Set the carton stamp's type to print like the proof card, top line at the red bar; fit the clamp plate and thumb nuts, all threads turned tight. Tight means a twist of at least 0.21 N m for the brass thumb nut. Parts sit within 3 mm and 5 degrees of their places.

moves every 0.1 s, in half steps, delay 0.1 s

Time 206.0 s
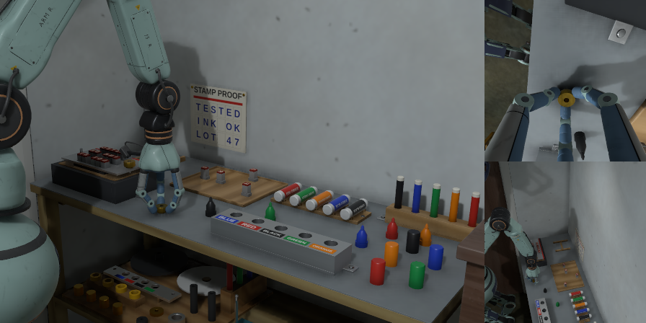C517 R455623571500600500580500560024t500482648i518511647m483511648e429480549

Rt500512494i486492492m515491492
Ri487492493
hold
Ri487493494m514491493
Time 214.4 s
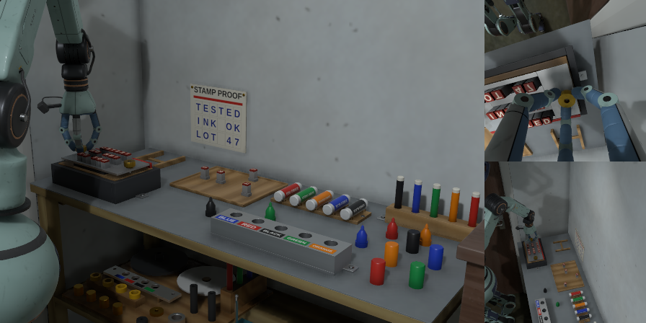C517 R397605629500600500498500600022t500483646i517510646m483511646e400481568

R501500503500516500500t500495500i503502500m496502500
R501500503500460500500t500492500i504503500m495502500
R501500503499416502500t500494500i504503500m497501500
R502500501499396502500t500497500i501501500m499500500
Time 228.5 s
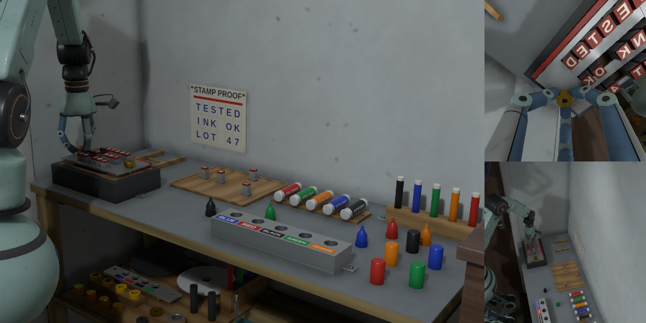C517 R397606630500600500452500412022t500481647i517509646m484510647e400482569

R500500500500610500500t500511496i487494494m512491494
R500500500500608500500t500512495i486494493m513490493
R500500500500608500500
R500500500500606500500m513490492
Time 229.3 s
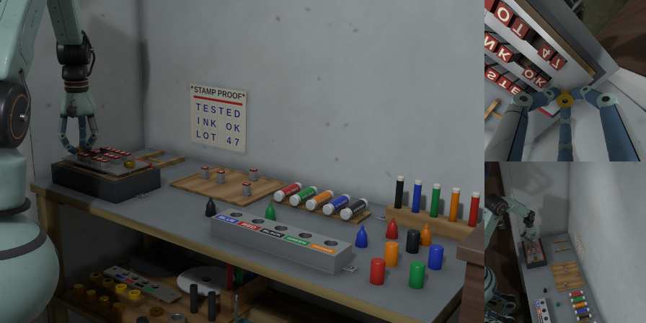C517 R397606630500600500414500551021t500482647i516509646m484510647e400482569

R500500500500608500500
R500500500500606500500t500509496i489495495m510491494
R503500499500606500500t500503498i496498498m504497498
R503500499499602502500t500499500i501500500m499500500
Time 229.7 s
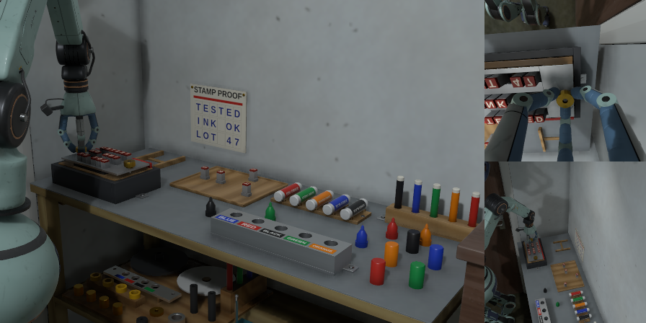C517 R397606630500600500478500598021t500482647i516509646m484510647e400482569

R501500498499566502500t500497500i502501500m497501500
R501500498500516500500t500495500i503502500m495502500
R500500500500458500500t500494500i504504500m495502500
R500500500500416500500t500496500
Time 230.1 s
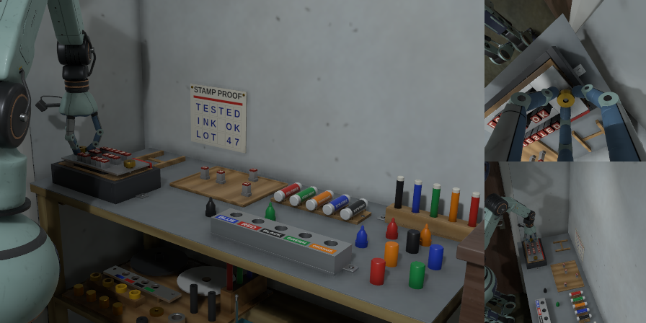C517 R397606630500600500525500597028t500478647i520510647m481511647e400482569

R500500500500398500500i501502500m499500500
R500500500500392500500
R500500500500394500500i499499500
R500500500500392500500
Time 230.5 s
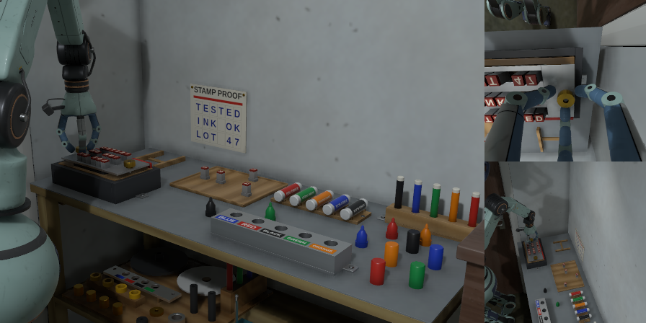C517 R397606630500600500456500590035t500475647i522513647m478513647e400482569

R500500500500392500500
R500500500500394500500
R500500500500394500500
R500500500500394500500
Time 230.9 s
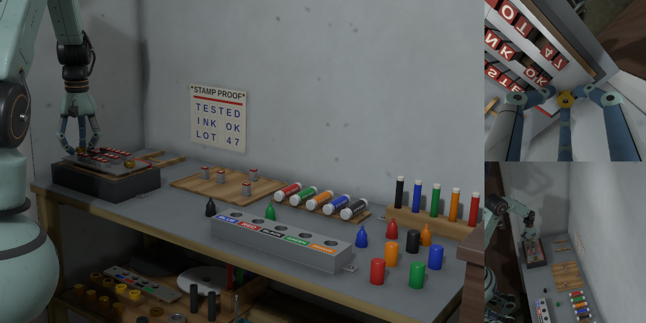C517 R397606630500600500404500530034t500475647i521512647m478512647e400482569

R500500500500390500500
R500500500500392500500
R500500500500394500500
R500500500500392500500t500505500i496498500m504498500
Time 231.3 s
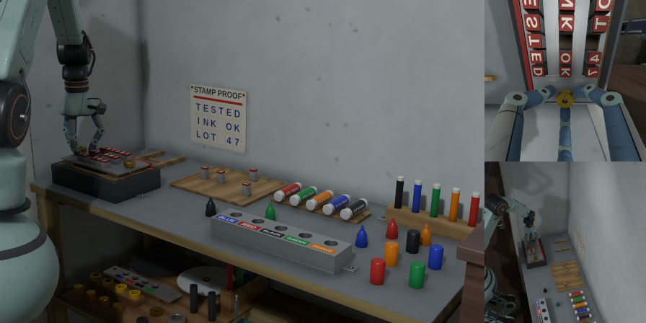C517 R397606630500600500412500452034t500475647i521512647m478512647e400482569

R500500500500394500500m505497500
R500500500500396500500t500505500i495497500
R500500500500434500500t500505500i495497500m505497500
R500500500500484500500t500501500i496497500m505497500
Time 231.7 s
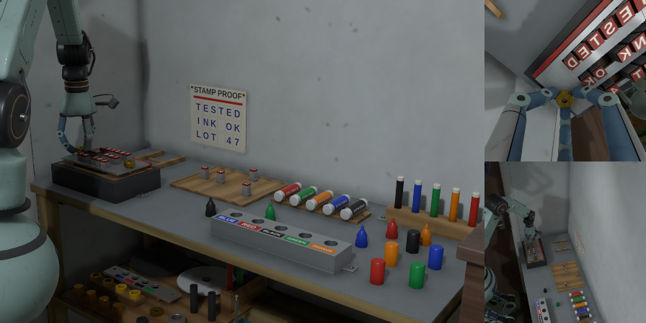C517 R397606630500600500473500404025t500479647i518510647m482510647e400482569

R500500500500540500500t500504498i496497498m505498498
R500502500500584500500t500508496i491494494m510495494
R500502500500604500500t500512494i486493491m514491491
R500500500500610500500t500511495i486494492
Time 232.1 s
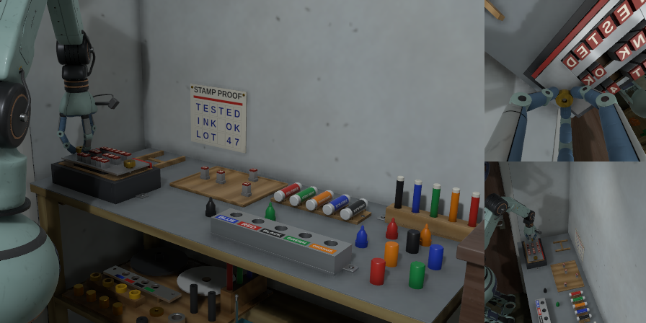C517 R397606630500600500453500412022t500480647i517509647m484510647e400482569

R500500500500610500500m512490493
R500500500500610500500i487494494
R500500500500606500500
R502500501500608500500
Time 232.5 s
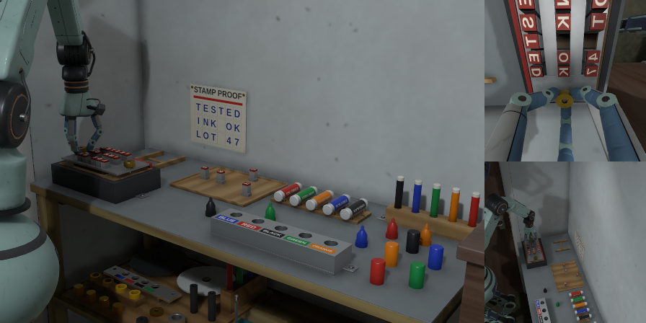C517 R397606630500600500404500473021t500481646i516509646m484510646e400482569

R502500501500606500500
R500500500500608500500
R501500498500608500500i487493493m511489493
R503500499500606500500
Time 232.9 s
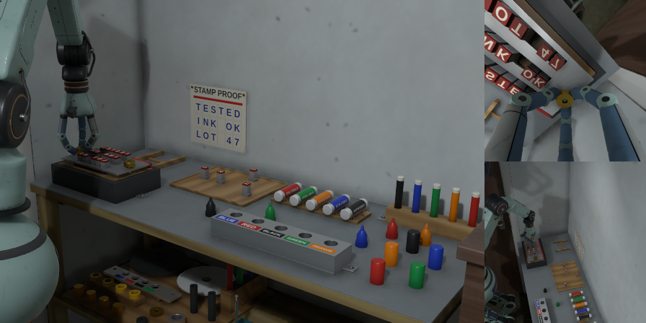C517 R397606630500600500415500552021t500481646i516509646m485511646e400482569

R503500499500608500500
R501500498500608500500t500508497i489494495m510491495
R501500498500610500500t500503499i496498498m504496498
R501500498500602500500t500499500i501500500m499500500
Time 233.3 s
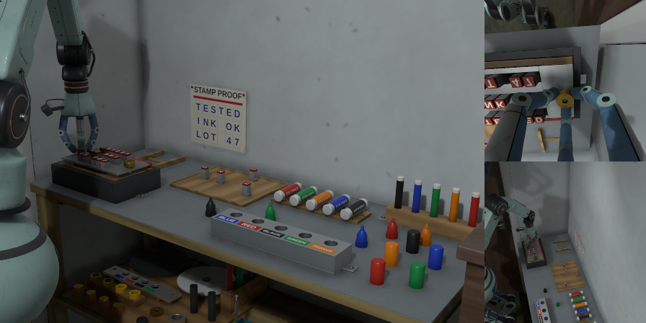C517 R397606630500600500478500598021t500481646i516509646m484511646e400482569

R501500498500566500500t500497500i502502500m497501500
R501500498500514500500t500495500i503502500m496502500
R500500500500460500500
R500500500500416500500t500498500m498501500
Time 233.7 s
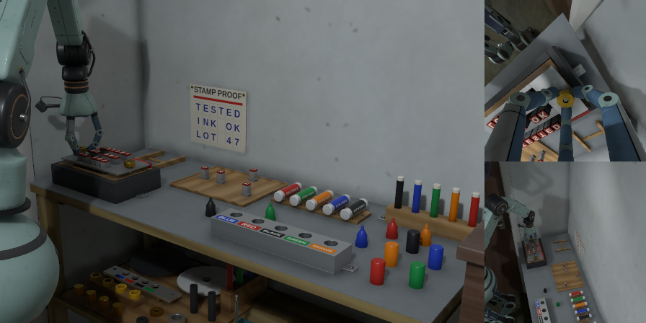C517 R397606630500600500524500597028t500478646i519511647m482512647e400482569

R500500500500396500500i501501500m498500500
R500500500500392500500i501501500
R500500500498392499500t500499500
R500500500498392499500i501500500m499500500
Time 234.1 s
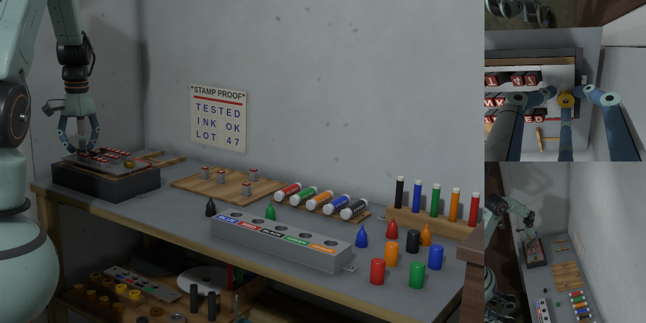C517 R397606630500600500456500590032t500476646i521512647m480513647e400482569

R499500502500392500500i501500500
R500500500500392500500
R500500500500392500500
R500500500500392500500
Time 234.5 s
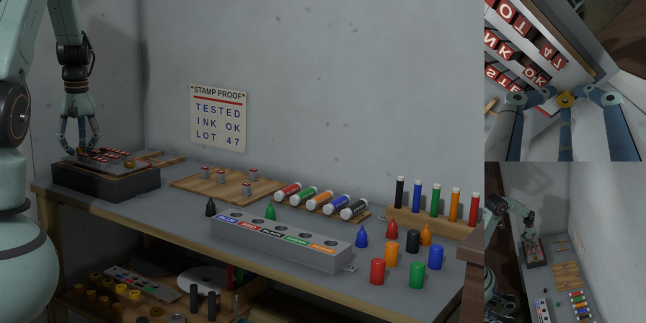C517 R397606630500600500405500530034t500475646i521512647m479513647e400482569

R500500500500394500500
R500500500500392500500
R500500500500394500500m500499500
R500500500500392500500t500504500i496498500m504497500
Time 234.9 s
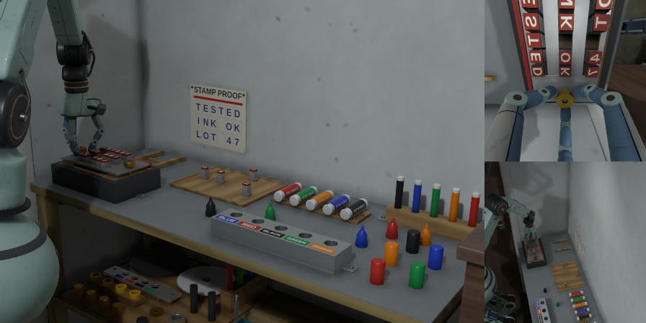C517 R397606630500600500412500452034t500475646i522512647m479513647e400482569

R500500500500394500500
R500500500500398500500t500504500i496498500m505497500
R500500500500432500500t500504500i495497500m505497500
R502500501500474500500t500505500i497496500m505497499
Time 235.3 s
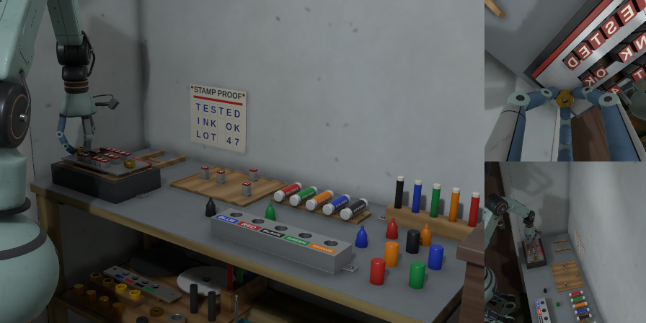C517 R397606630500600500473500404026t500479646i517512646m482511647e400482569

Rt500501499i499497499m503498498
R500502500t500505497i494494496m508495495
Rt500509495i489492493m514492492
R500500500500504500500t500511496i488491493m515492493
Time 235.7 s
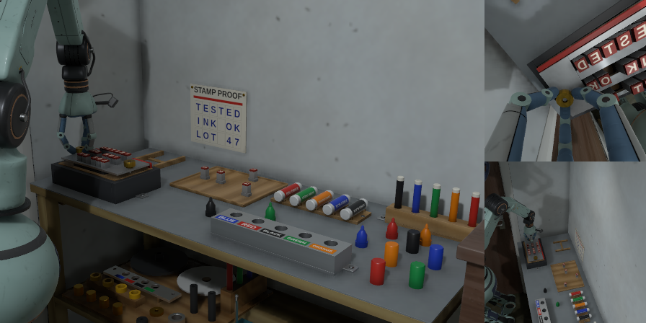C517 R397606630500600500484500401023t500480646i515511647m483509647e400482569

R502500501500512500500t500510496m514493493
R502500501500544500500
R500500500500584500500m513492493
R500500500500604500500i488493494
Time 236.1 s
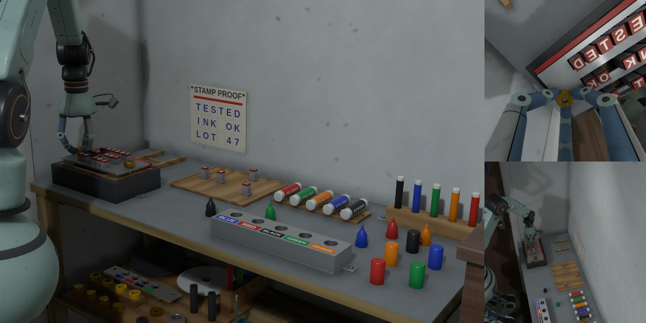C517 R397606630500600500470500405021t500481646i515510646m485510646e400482569

R501500498500608500500
R501500498500610500500
R501500498500610500500
R501500498500606500500
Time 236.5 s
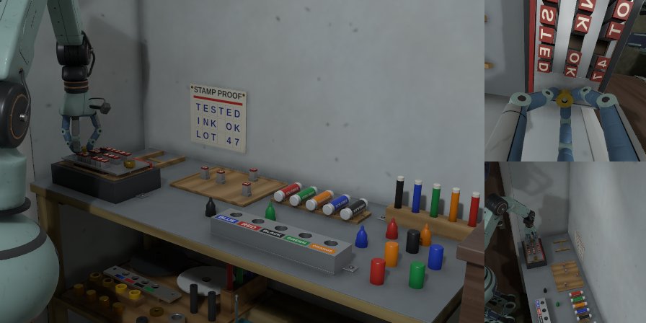C517 R397606630500600500411500455021t500481646i515510646m485510646e400482569

R501500498500606500500
R501500498500610500500m512491493
R501500498500610500500
R501500498500606500500
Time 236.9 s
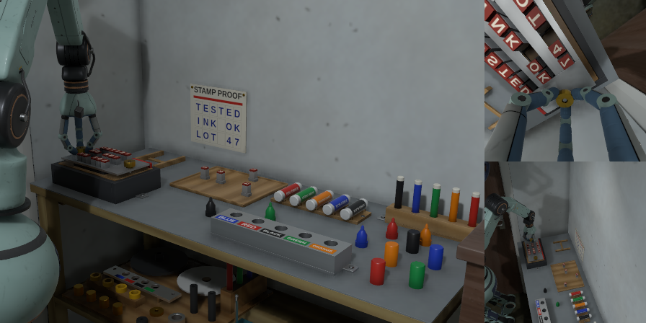C517 R397606630500600500406500534021t500481646i515510646m485510646e400482569

R501500498500606500500
R501500498500606500500
R501500498500608500500t500508497i490494495m510492495
R501500498500608500500t500503499i496497498m504497498
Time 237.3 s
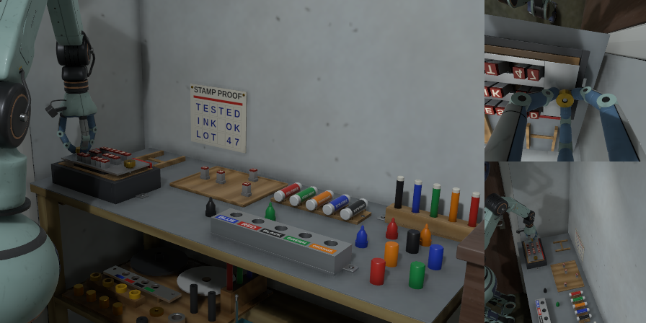C517 R397606630500600500459500591021t500481646i515510646m485510646e400482569

R501500498500604500500t500499500i501500500m499500500
R501500498500562500500t500497500i502501500m497501500
R500500500500514500500t500495500i503502500m496502500
R500500500500460500500
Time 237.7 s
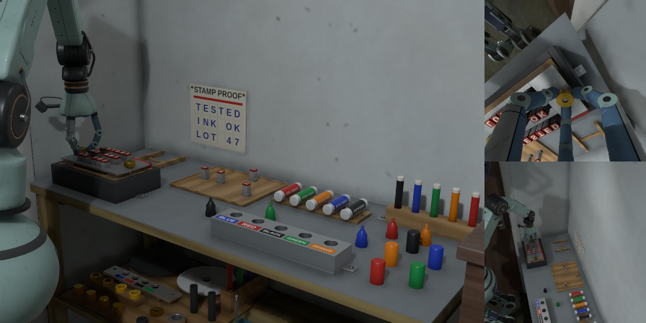C517 R397606630500600500525500597025t500479646i517511647m483511647e400482569

R500500500499416502500t500499500
R500500500499398502500t500499500i502501500m498501500
R500500500500394500500m498500500
R500500500500394500500i502500500
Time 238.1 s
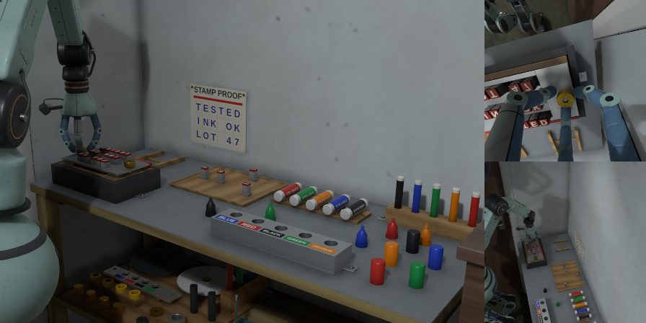C517 R397606630500600500474500597031t500476646i519513646m480513647e400482569

R500500500500392500500
R500500500500394500500
R500500500500392500500
R500500500500394500500
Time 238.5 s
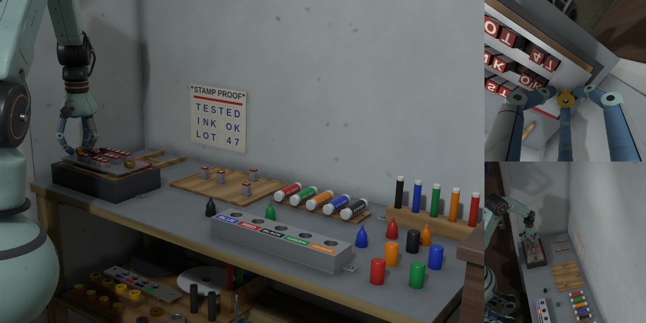C517 R397606630500600500412500548033t500475646i521513646m479512647e400482569

R500500500500392500500
R500500500500390500500
R500500500500392500500
R500500500500394500500
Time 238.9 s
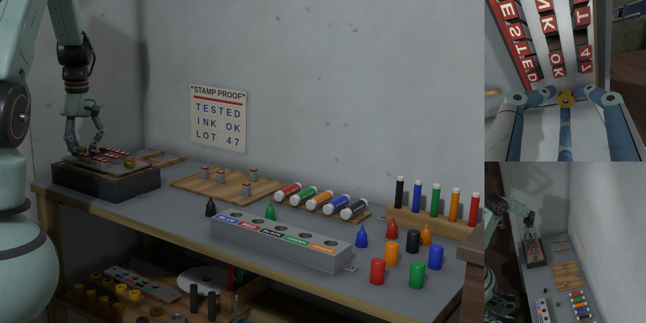C517 R397606630500600500405500470033t500475646i521513646m479512647e400482569

R500500500500394500500t500504500i496498500m504497500
R500500500500392500500
R500500500500398500500t500504500i496497500m505497500
R500500500500436500500t500504500i496497500m505497500
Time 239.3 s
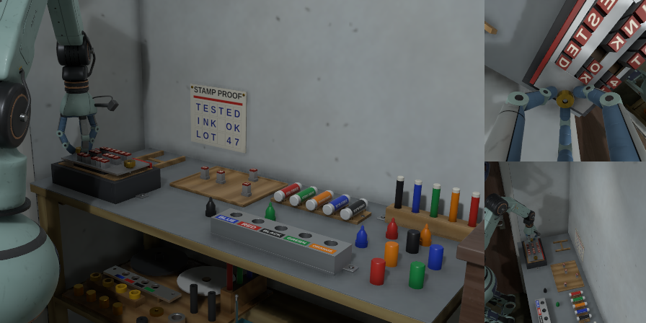C517 R397606630500600500456500410028t500478646i519511647m481511647e400482569

R500502500502486501500t500504500i498496500m501500499
R502502501502540501500t500501499i500498499m504499498
R502502501500584500500t500504498i494495497m509495496
R500502500500604500500t500509496i489493494m514491493
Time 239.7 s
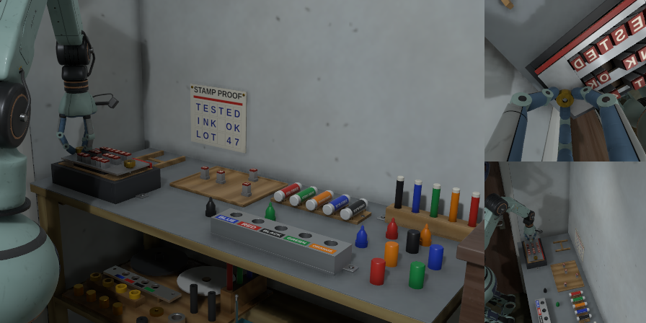C517 R397606630500600500470500405024t500480647i516510647m482511647e400482569

R500502500500610500500t500510495i487493493m515489492
R502500501500610500500i487494493m513489492
R502500501500608500500i487495494
R500500500500606500500
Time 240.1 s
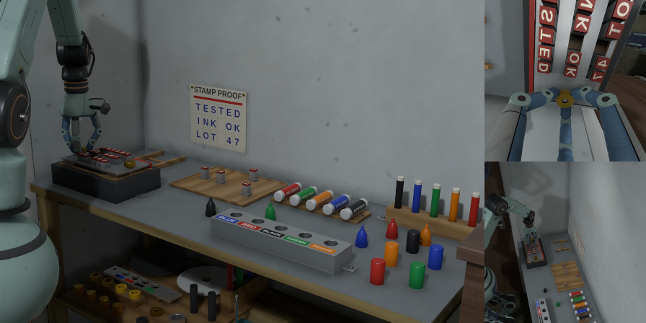C517 R397606630500600500411500455022t500481646i515509646m484511647e400482569

R500500500500606500500
R502500501500608500500
R502500501500608500500
R501500498500610500500
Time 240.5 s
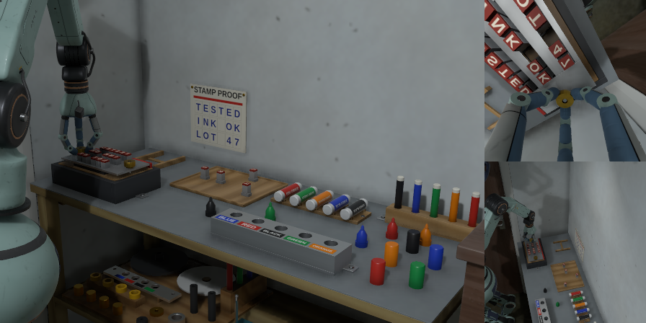C517 R397607630500600500405500533022t500481646i515510646m483510646e400482569

R501500498500608500500
R501500498500608500500
R501500498500606500500t500507497i489496495m510491494
R501500498500608500500t500503499i496498498m504496498
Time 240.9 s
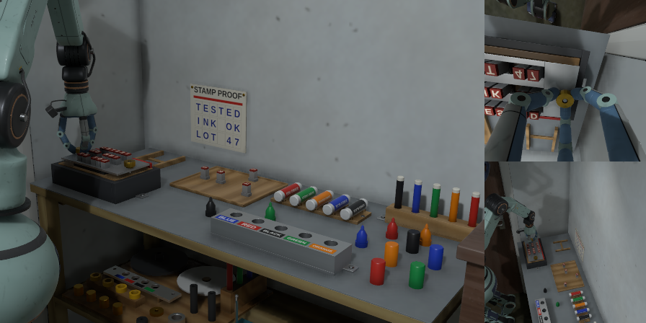C517 R397607630500600500459500591022t500481645i515510646m483510646e400482569

R501500498500604500500t500499500i501500500m499500500
R501500498500564500500t500497500i502501500m498501500
R501500498500516500500t500496500i502502500m497501500
R500500500500462500500
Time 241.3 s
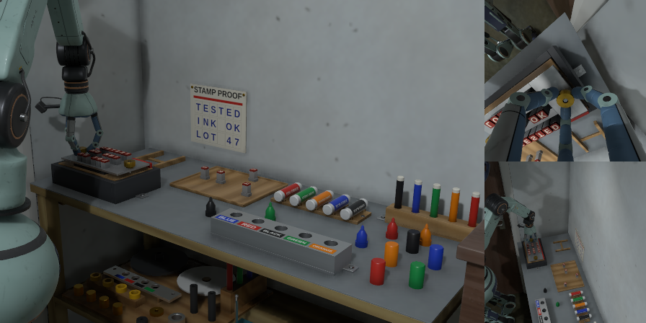C517 R397606630500600500525500597025t500479646i517510646m482511647e400482569

R500500500500418500500t500499500
R500500500500400500500t500501500
R500500500500398500500i501500500m498501500
R500500500498396499500i501500500
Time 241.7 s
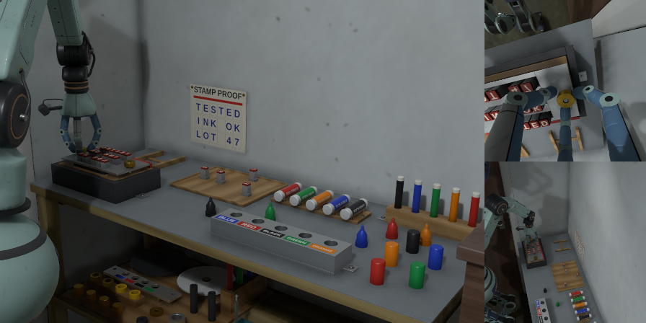C517 R397606630500600500477500597030t500477646i518512646m480512647e400482569

R500500500498396499500
R499500502500396500500t500499500i502500500
R500500500500396500500
R500500500500394500500
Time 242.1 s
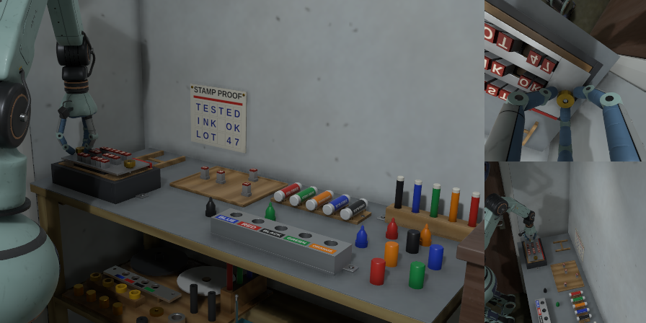C517 R397606630500600500415500553031t500478646i519512646m479513647e400482569

R500500500500394500500t500499500
R500500500500396500500
R500500500500396500500t500499501
R500500500500398500500t500499501i501500500
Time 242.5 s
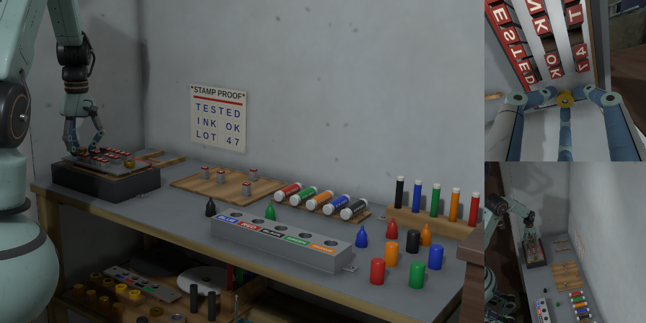C517 R397606630500600500403500477032t500476646i521512646m478513647e400482569

R500500500500402500500
R500500500500434500500
R500500500500474500500
hold
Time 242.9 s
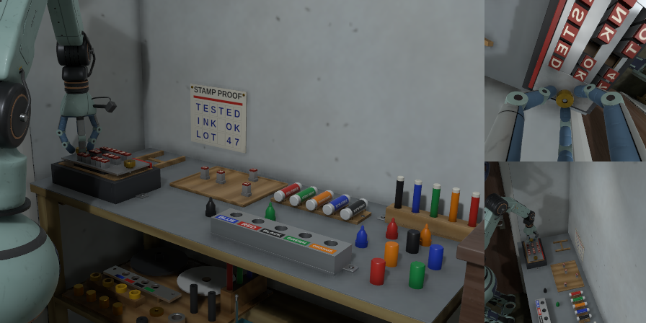C517 R397606630500600500437500423034t500475647i521512646m478513647e400482569

hold
hold
R500498500t500505500i496498500m504497500
hold
Rt500506500m504497500
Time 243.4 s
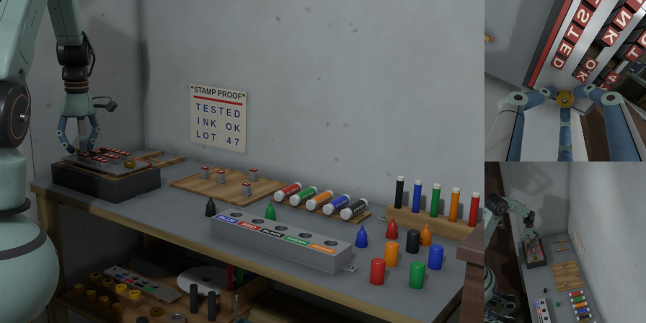C517 R397606630500600500438500421032t500476647i521512646m479512647e400482569

Rt500505500i496498500m505497500
Rt500501500m505497500
Rt500502499i499500500m502499499
Rt500513494i487492493m514492492
Rt500523488i475485483m526485482
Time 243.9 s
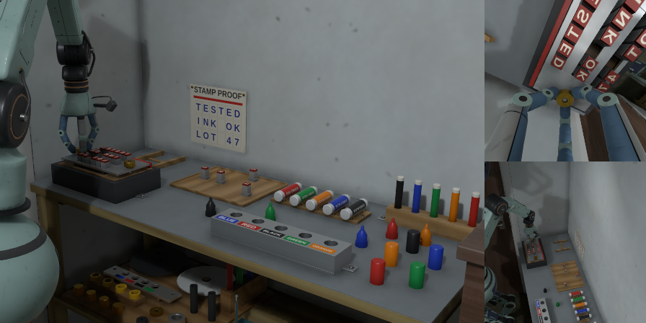C517 R397606630500600500438500421024t500480647i518510647m483510647e400482569

Rt500530482i467481474m534481473
Ri468482475m533481474
Rt500528483i469482476m532480474
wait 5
R498496499
hold
hold
R500498500500502500500
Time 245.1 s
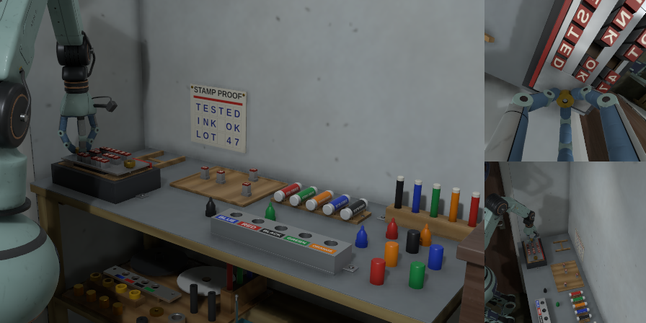C517 R397606630500600500438500421020t500483646i515510646m484510646e400482569

R500498500500516500500
R500498500500534500500
R500498500500542500500
R500496500500542500500
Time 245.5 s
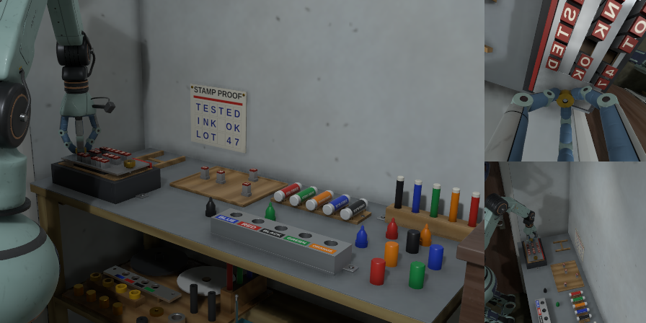C517 R397606630500600500426500433020t500483646i515510646m485510646e400482569

R500496500500542500500i470480476m531478475
R500498500500542500500
R500498500500542500500
R500498500500542500500
